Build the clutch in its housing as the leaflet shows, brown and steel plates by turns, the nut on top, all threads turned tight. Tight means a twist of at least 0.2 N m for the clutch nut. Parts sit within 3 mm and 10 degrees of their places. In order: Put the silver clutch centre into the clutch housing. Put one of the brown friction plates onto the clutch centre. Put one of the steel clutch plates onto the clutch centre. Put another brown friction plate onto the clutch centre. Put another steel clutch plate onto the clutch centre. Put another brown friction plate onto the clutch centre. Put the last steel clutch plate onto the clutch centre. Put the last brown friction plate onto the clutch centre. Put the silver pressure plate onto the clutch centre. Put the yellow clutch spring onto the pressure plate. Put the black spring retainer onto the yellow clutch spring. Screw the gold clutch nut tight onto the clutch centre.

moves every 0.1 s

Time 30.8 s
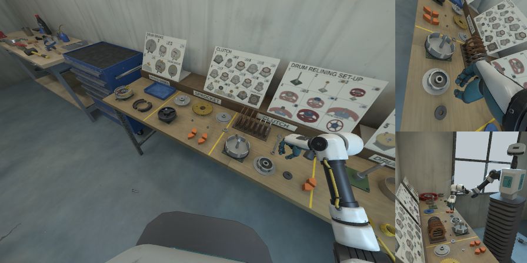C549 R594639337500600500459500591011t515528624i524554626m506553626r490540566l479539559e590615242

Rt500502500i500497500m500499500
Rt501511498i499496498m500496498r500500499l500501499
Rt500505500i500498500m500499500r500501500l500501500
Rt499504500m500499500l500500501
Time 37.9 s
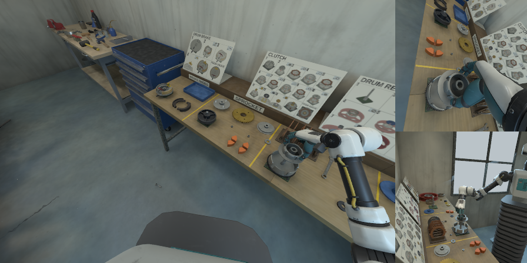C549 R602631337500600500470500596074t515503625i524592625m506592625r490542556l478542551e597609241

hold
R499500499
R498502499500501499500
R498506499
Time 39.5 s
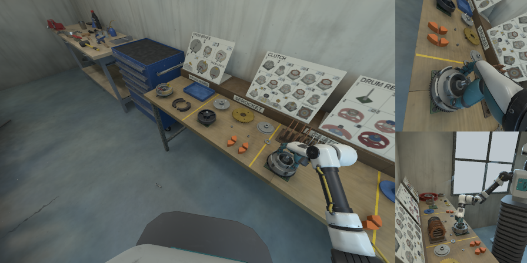C549 R602652337502600500472500596074t516504625i524592625m506592625r490542556l478542551e588617238

R499509499
R500506499
R500503499
R500501499
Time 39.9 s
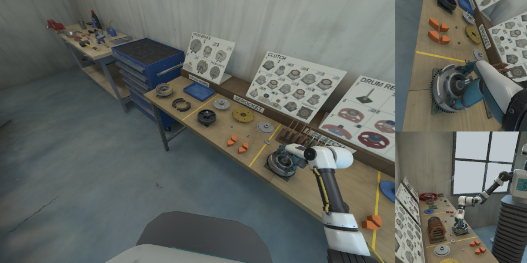C549 R602655337502600500472500596074t516504625i524592625m506592625r490542556l478542551e587618239

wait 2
Rt500511500i499494501m500494500
Rt500499500i500499500m500499500
Rt500498500i500502500m500502500
R499497499t500497500i500503500m500503500
R499489499
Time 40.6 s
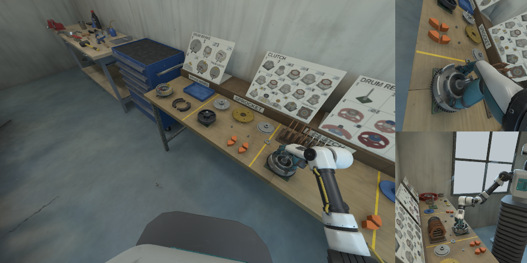C549 R602655336502600500472501596080t516501625i524596625m506595625r490542556l478542551e587618239

R499479500
R499468500t500499500i500499500m500499500r500499501l500499501
R498462500t499499500r500497503l500500503
R498464500r500499506l500499504
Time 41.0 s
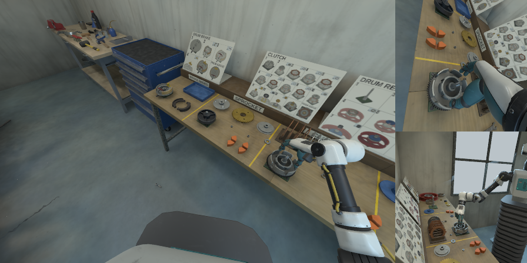C549 R602643337502600500472500596081t516499625i524595625m506595625r490540558l478542553e591615239

R498473500r500500505l501497504
R498485500r500499503l501498504
Rr500500502l501499504
R499498500r500500502l500500502
Rr500500502l500500502
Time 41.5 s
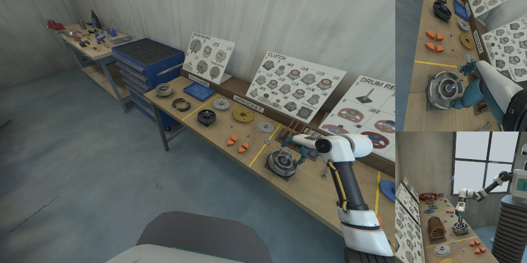C549 R602638337502600500472501596081t515499625i524595625m506595625r490540564l478539559e594612239

Rr500500502
Rt500499500i499500500m500499500
Rt500497500i497503500m499486497
Rt500493500i495507500m499461482
Rt500491499i493509499m500456464
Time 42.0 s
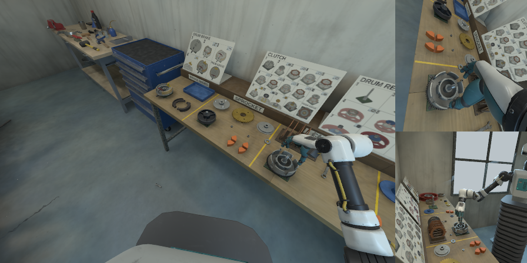C549 R602638337502600500472501596077t515495625i521600625m505575620r490540565l478539560e594612239

Rt500493498i494506498m501468459
Rt500496499m501487473
hold
Rm500499494
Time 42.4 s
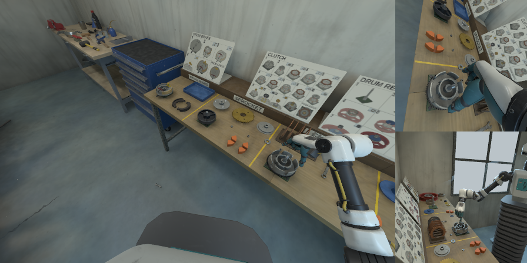C549 R602638337502600500472501596070t515488623i515602625m506543579r490540565l478539560e594612239

Rm500500495
hold
hold
R501494505501498499500t500511501i500488500
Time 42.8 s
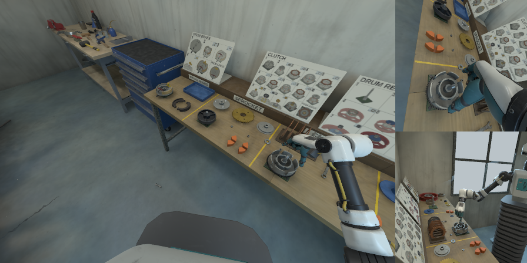C549 R602638337502600500472501596070t515488623i515602625m506543574r490540565l478539560e594612239

R503489513503496497500
R508484526507493493500t500514501i500489500
R512483538509490491500t500512500i500489500
R516483548511487489500t500513500i500487500
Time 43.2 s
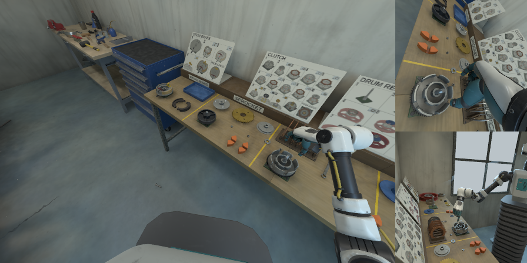C549 R606633347509599509463495593046t515504625i515587626m506543574r490540565l478539560e591612249

R517485552512485487500t500512500i500489500
R517489552513485486500t500511500i500488500
R516493549513485487500t500510500i500488500
R515502542511488489500t500509500i500487500
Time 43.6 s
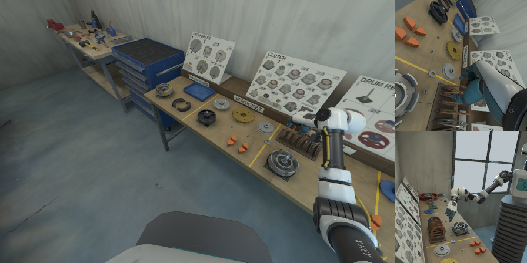C549 R614629368522593528443489582023t515518624i515570626m506543574r490540565l478539560e585607268

R512510533509490491500t500509500i500494500
R508513522506493493500t500510500i500495500
R504510511504496496500t500501499i500495499
R501505504t500506498i501489497m500500498r500501499l501500499
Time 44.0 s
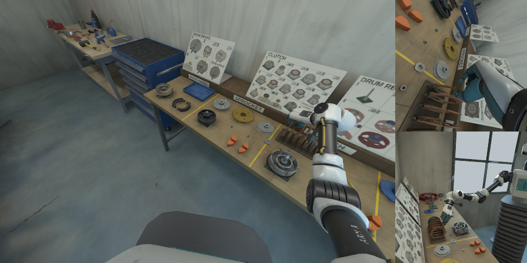C549 R618633379527588539434488574009t515528624i515562626m506543574r490540565l478539560e582601276

Rt500501499i500497499m500501500r500500501l501500500
Rt501509498i501494498m500500499r500500499l500500499
Rt501514497i502489496m500500497r500500497l500500497
Rt502517495i503486494
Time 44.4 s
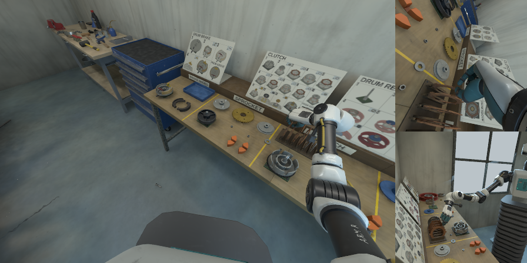C549 R618634380527588539433488574000t516537622i517551622m506543572r490540564l479539558e582601277

R501502500501500500500t499497502i499504503m500500502r500500502l500500501
R504509502t499496503l500500503
R506513503502500501500t499498503i498504503
R505512503502501501500t500503501i500498501
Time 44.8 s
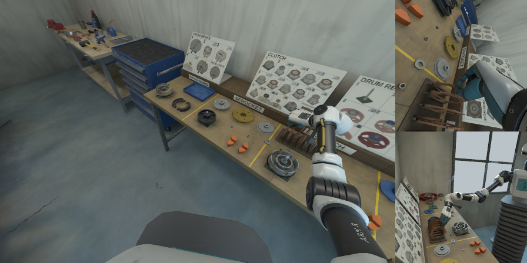C549 R620638381526587541433486573000t515535624i516555626m506543574r490540566l479539560e582600278

R503508501t500506500i501495500
R500502500501500500500t500506500
Rt500502499
Rt501507497i501491497m500500499r500500499l500500499
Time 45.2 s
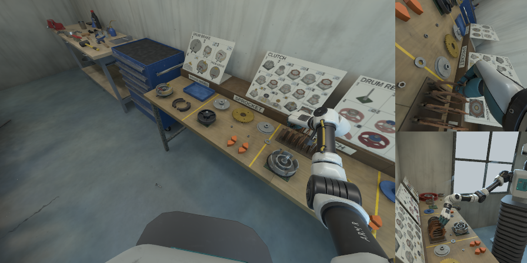C549 R621640381526587542434485573000t515539625i517553626m506543574r490540566l478539560e583599278

Rt502512495i502487495m500500497r500500497l501500497
Rt502514495i502486494
Ri502487495m500500497r500500497l501501497
Rm500500497r500500497
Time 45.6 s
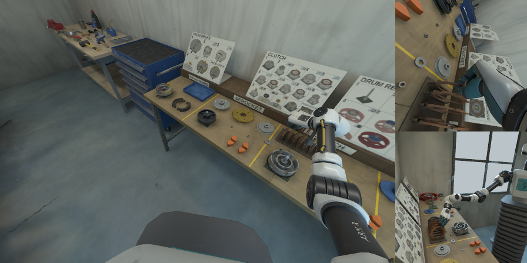C549 R621640381526587542434485573000t515539624i516552626m506543570r490540562l479540556e582599278

Rm500500497r500500497l500500498
Rm500500497r500500497l500500498
R498496498
R496493496m500500497r500501497l500501498
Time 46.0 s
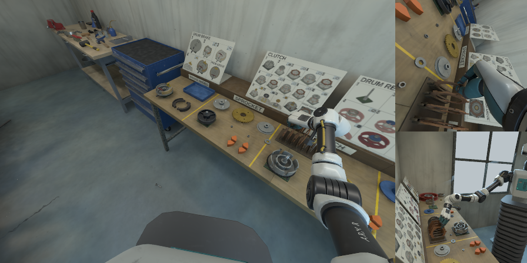C549 R620640381526587542434485573000t515539624i516552626m506543567r490540559l479540554e583600278

R492487492
R488480488500499499500m500500497l500501498
R482472484500496495500m500501498r499501499
R475467480501491490500
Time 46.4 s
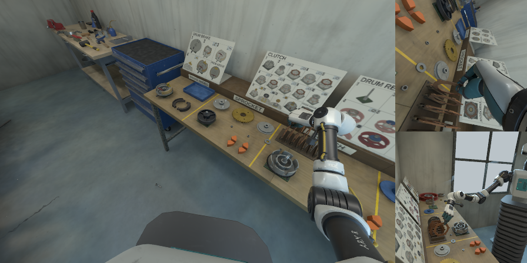C549 R615631376529586543431488571000t515539624i516552626m506544564r490541557l478541552e583605272

R470467477501487485500
R469470475501484481500m500501499r500501499l500501499
R473477475501483478500
R479486474501483476500
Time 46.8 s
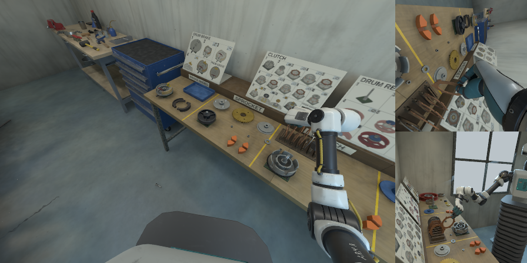C549 R605620367541575552416508554000t515539624i516552626m506545563r490542556l478542551e582611264

R484494474500484474500
R487497474500484473500
R488498474500483473500
R490499473500483474500
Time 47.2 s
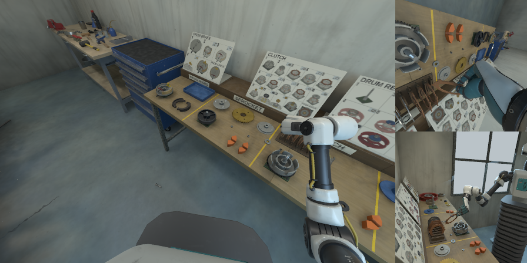C549 R600619357552557564415540534000t515539624i516552626m506545563r490542556l478542551e579618256

R491502472501483474500
R492508469501484473500
R494514466500484473500
R495520464500484474500
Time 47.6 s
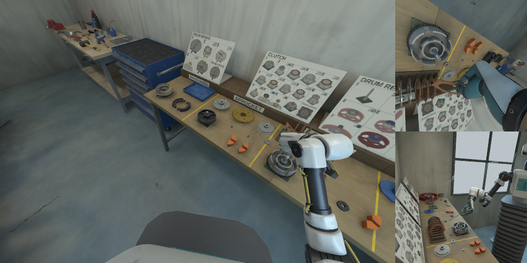C549 R598623345553536576430569516000t515539624i516552626m506545563r490542556l478542551e577624242

R497523463500483474500
R498525462500483474500
R499525465500483474500
R500527469500483474500
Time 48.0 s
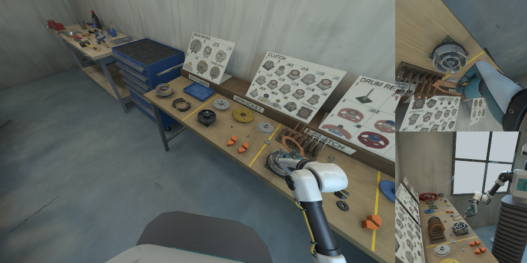C549 R597633331543518588457590502000t515539624i516552626m506545563r490542556l478542551e577624218

R502530475500482475500
R504532483500482478500
R504529490500485482500
R503521495500489487500
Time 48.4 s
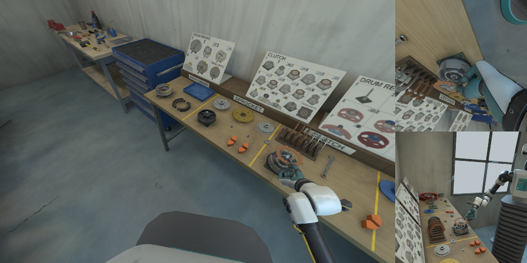C549 R598645324525508596485599496000t515539624i516552626m506545563r490542556l478542551e576621203

R501512498500494492500
hold
hold
hold
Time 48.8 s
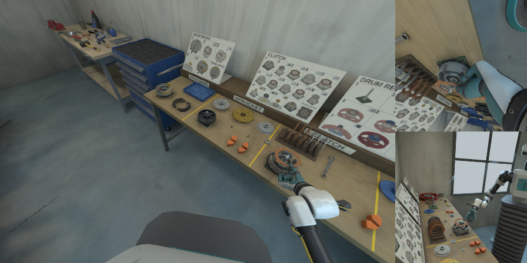C549 R599647324522507597490599495000t515539624i516552626m506545563r490542556l478542551e575621202

hold
hold
R499499503
hold
hold
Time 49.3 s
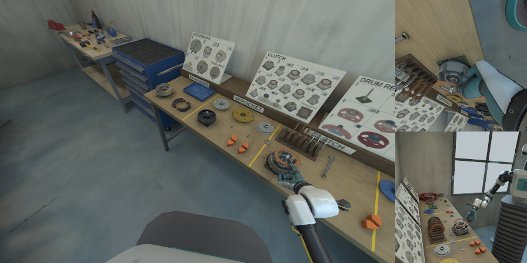C549 R599647324522507597490599495000t515539624i516552626m506545563r490542556l478542551e575622202

R499499501
hold
Rt503513495r500501500
R499500501
R499501501499500500500
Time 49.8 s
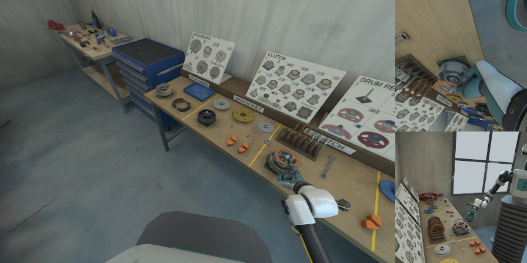C549 R599647324522507597490599495000t515539624i516552626m506545563r490543556l478542551e574622203

R499504500
R499507500498500500500
R499509500
R499509501
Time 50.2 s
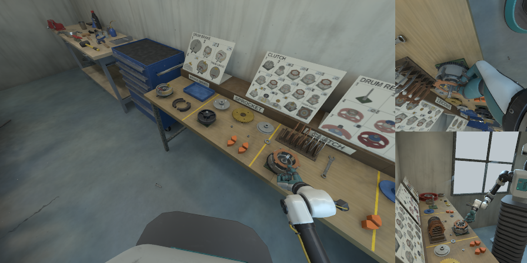C549 R599650324522509597490599493000t515539624i516552626m506545563r490543556l478542551e573623203

R499509501
R499509501
R499509500
R499509500
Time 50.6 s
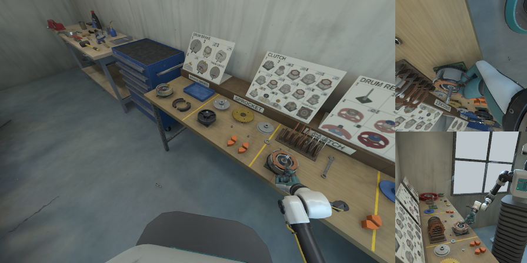C549 R599655324522509597490599493000t515539624i516552626m506545563r490543556l478542551e571624203

R499509500
R499506501
R499503501
hold
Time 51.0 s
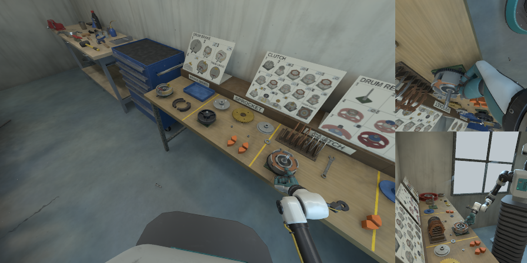C549 R598657324522509597490599493000t515539624i516552626m506545563r490543556l478542551e569625204

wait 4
R500499500
hold
hold
hold
R499498500t501507498i501494498
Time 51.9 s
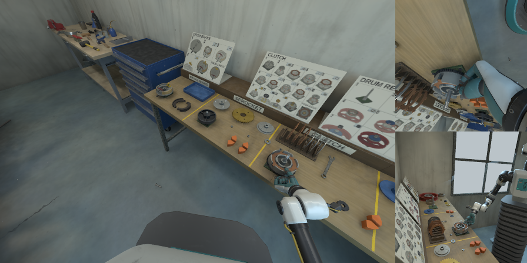C549 R599657324522509597490599493000t515539624i516552626m506545563r490543556l478542551e569625204

R499497500t500501500i500499500
R499497499t500498500i500502500
R499496498t500496500i499504500
R498497496t501493500i499510500m500500502r500499502l500499501
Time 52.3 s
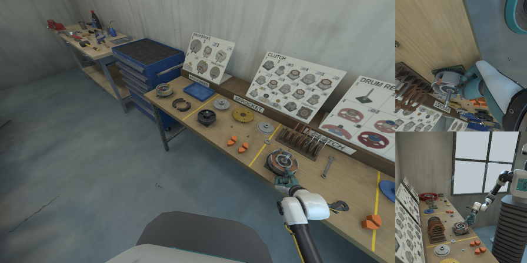C549 R599657323522509597490599493000t515537624i516554626m506545563r490543556l478542551e570624203

R497498494t500494500i499509499m500497504r500500504l501497503
R496498491t500498500i500505499m500499504r500499504l501498506
R496497487i500501500m500499507r500497504l501498505
R496494486500502501500i500499500r500498504l500500502
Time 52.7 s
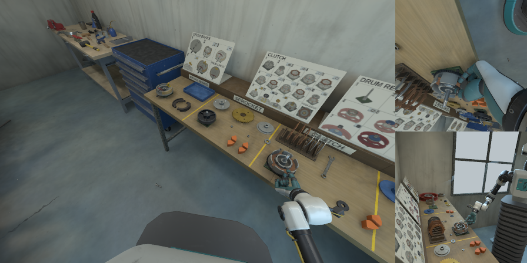C549 R598656320522509597490599493006t515532624i516563625m506543568r490541561l479539556e570622199

R497488488500505503500m500501504r500499505l500500502
R501477497501510509500m500500502r500501503
R507466507502515515500m500500502r500500502
R516464518503518520500m500500502r500500501l500500502
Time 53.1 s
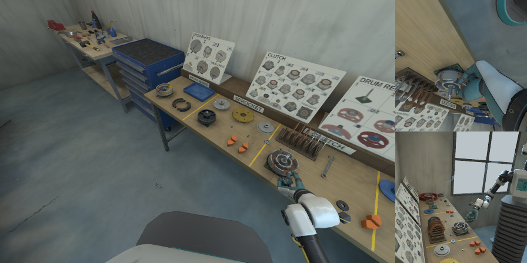C549 R599648317534511594478597497005t515532624i516562625m506543573r490540565l478539558e576619197

R523467526504519524500m500500502
R528471531505519526500
R530473532505518527500
R530474532506518527500l501500500
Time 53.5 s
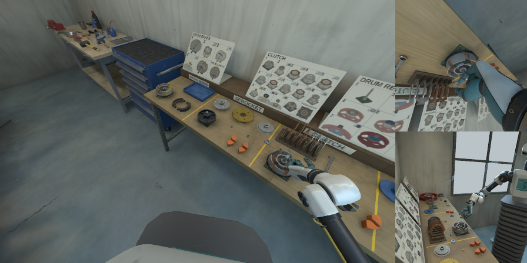C549 R610636328552521583446583513005t515532624i516562625m506543574r490540566l478539560e594610209

R529475531506517526500
R529481527506517527500
R529490521507516527500
R529502513507514527500
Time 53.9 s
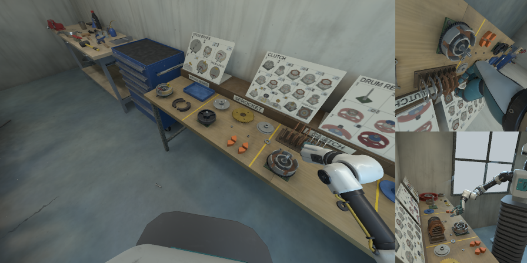C549 R623630338560536572425556535005t515532624i516562625m506543574r490540566l479539560e603603219

R528510507508513527500
R529514504509513528500
R528516504510513528500
R526513505510514526500
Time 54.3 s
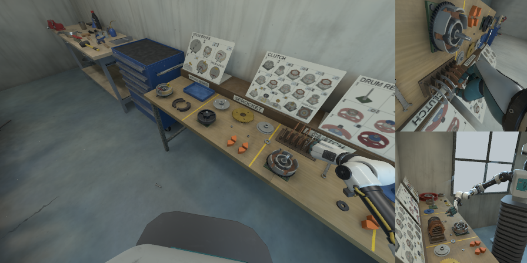C549 R635636341556550566418519554005t515532624i516562625m506543574r490540566l479539560e607598221

R524511505511514525500
R521510507509512520500
R518510509507509514500
R511508509504505508500
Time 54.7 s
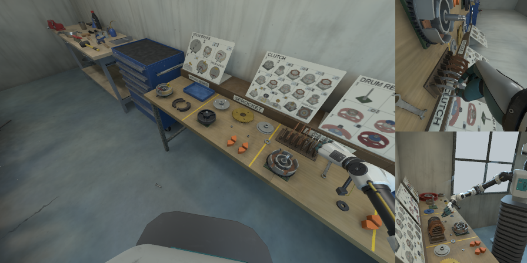C549 R645642343551558564428488568005t515532624i516562625m506543574r490540566l479539560e606600226

R506505506
hold
R499499501
hold
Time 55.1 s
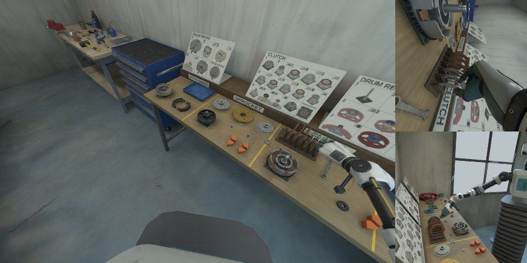C549 R647643345550558564429485569005t515532624i516562625m506543574r490540566l479539560e605601228

hold
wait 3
R497497499
hold
hold
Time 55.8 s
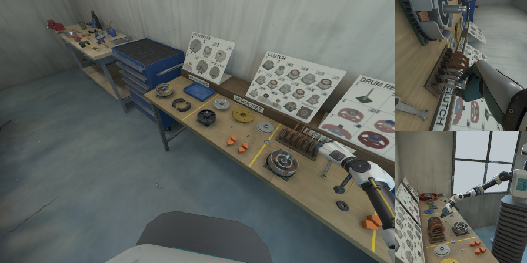C549 R646643345550558564429485569005t515532624i516562625m506543574r490540566l479539560e605601228

hold
R502502504t500505500i500496500
R505506508500500499500
R505507510t500505500i500496500
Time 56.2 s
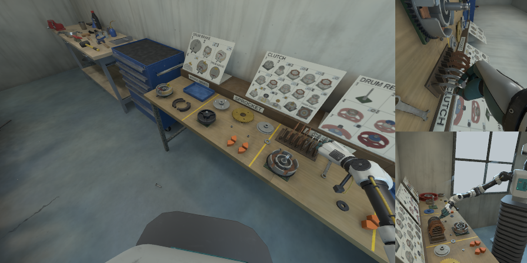C549 R648645347550558564429485569000t515536624i516559625m506543574r490540566l479539560e604603231

R504505508499500499500t500505500i501496500
R502502504t500504500i501496500
Rt500504500i501496500
Rt500502500i500495500
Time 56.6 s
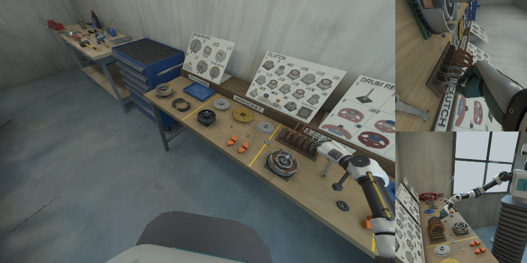C549 R649647349551558564429486569000t515540625i517555626m506543574r490540566l479539560e602604235

Rt501507497i501493497m500500499r500500499l500500499
Rt501516494i502486494m500500497r500500497l500500497
Rt503522490i504481490
Rm500500497r500500497l501500497
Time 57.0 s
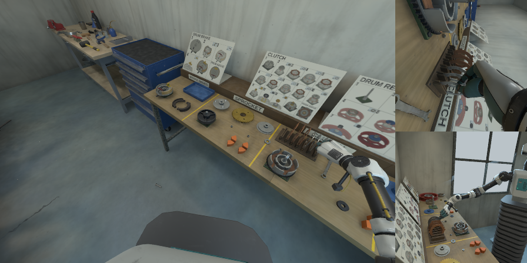C549 R649647348551558564429486569000t515542624i516553625m506543572r490540563l479539557e602604235

Rt503521491i504481491m500500497r500500497
Rm500500497r500500497l501501498
R498497499t503520492m500500497r500500497l500500498
R497494498
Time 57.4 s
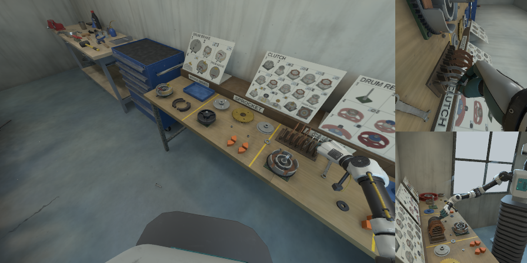C549 R649647348551558564429486569000t515542624i516553625m506544568r490540560l479540554e602604235

R495489495m500500497r500501497l500500498
R491481492499500499500
R488474489497500497500m500500497l500501498
R485463489493499494500r499501499
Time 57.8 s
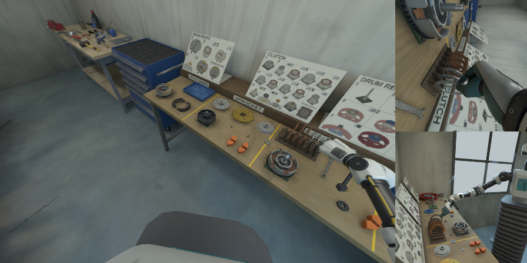C549 R646639345552559562429490569000t515542624i516553625m506544565r491541557l479540552e605601229

R483457491489498490500
R474459492487495484500m500501498r499501499l500501499
R464467492487492480500
R452478491488489477500
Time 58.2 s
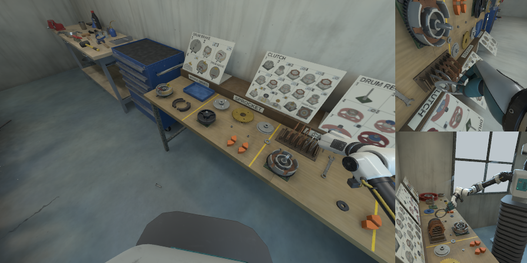C549 R635624342561556557424519562000t515542624i516553625m507545563r490542556l478542551e609595223

R446486490490486475500
R445494488492484474500
R449498488493483474500
R458505487494482475500
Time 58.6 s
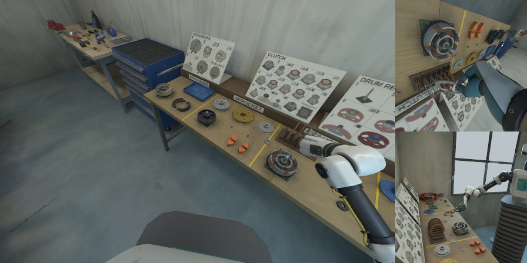C549 R614622337565540565426553541000t515542624i516553625m507545563r490542556l478542551e601605222

R468512487494481476500
R476517486495481476500
R480519486495481476500
R481518486495480476500
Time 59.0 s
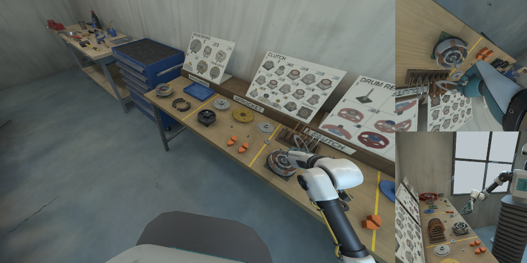C549 R605628332556524579441578518000t515542624i516553625m507545563r490542556l478542551e590616217

R482518487495479476500
R484520487496480476500
R488523488497480476500
R493527488498481476500
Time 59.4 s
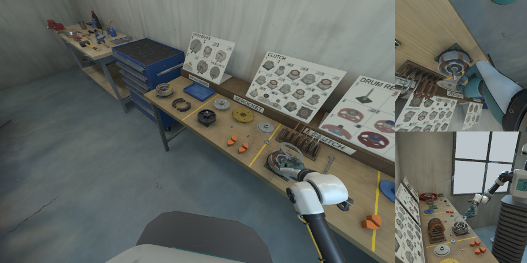C549 R599637327537513592468595500000t515542624i516553625m507545563r490542556l478542551e580621209

R498530489499482478500
R500526492500486483500
R501517495500491489500
R500507498500496495500
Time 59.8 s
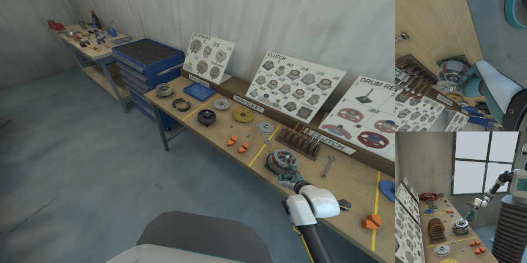C549 R598646324522507597489599495000t515542624i516553625m507545563r490542556l478542551e575621202

R499502500500499498500
hold
hold
hold
hold
